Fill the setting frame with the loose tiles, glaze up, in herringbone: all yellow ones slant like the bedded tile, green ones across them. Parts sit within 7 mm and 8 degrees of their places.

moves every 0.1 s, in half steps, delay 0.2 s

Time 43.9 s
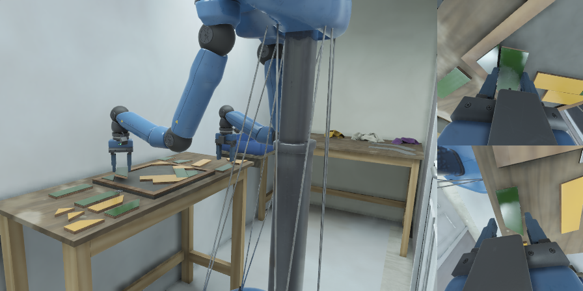C510 R510584627500600500415500553062e570547579 L401584567500600500597500524049e465541523

R502504499 L502500499
R500506500 L500502500
R497508499 L500506500
R495510498 L497508499
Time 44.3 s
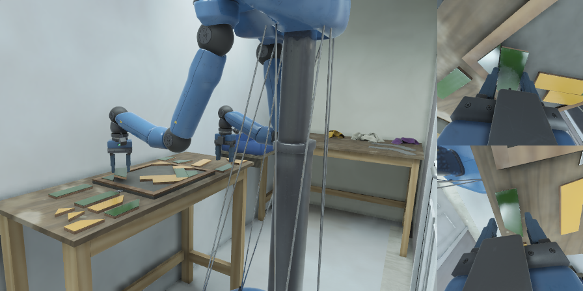C510 R510585627500600500415500553062e570547579 L400585567500600500597500524049e465541522

R496512497 L496508497
R496510497 L497506499
R499508498 L500506500
hold
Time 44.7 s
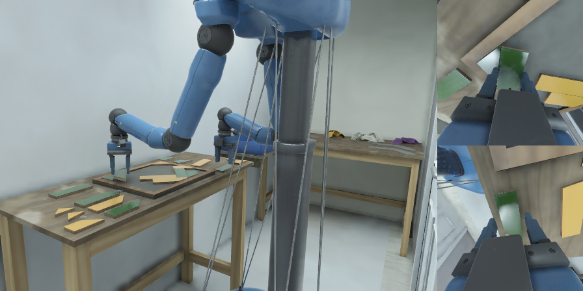C510 R509587626500600500415500553062e570547579 L400587567500600500597500524049e465541522

hold
hold
R500500500
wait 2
R500504500 L503498501
R503508501 L504500503
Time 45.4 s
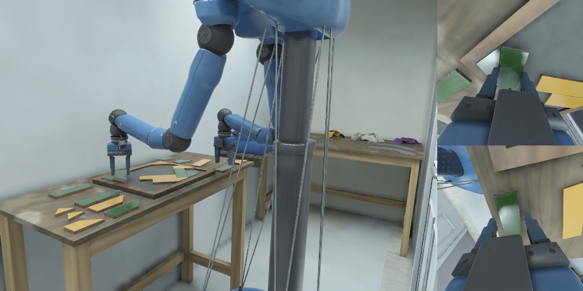C510 R509588626500600500415500553062e571547579 L400587567500600500597500524049e465541522

R503510501 L504504503
R503512501 L500506500
R503514501 L500508500
R502516499 L500508500
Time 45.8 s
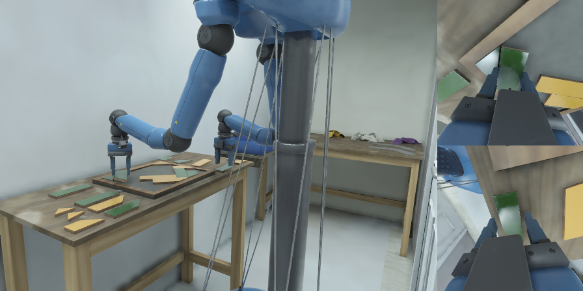C510 R509590626500600500415500553062e571547578 L400588567500600500597500524049e465541522

R502514499 L497506499
R500510500 L495504498
R500508500
R500504500500500500477 L497500499500500500510
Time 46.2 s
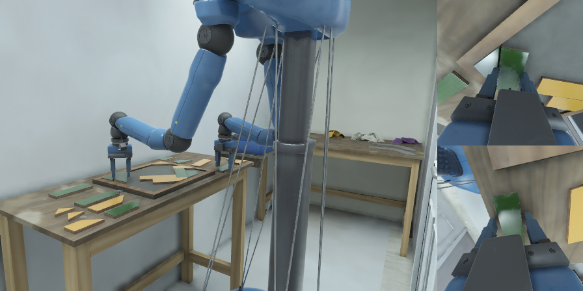C510 R509593626500600500415500553062e572547578 L400590567500600500597500524049e465541522

L499498498500500500508
L500498500
R500500500
hold
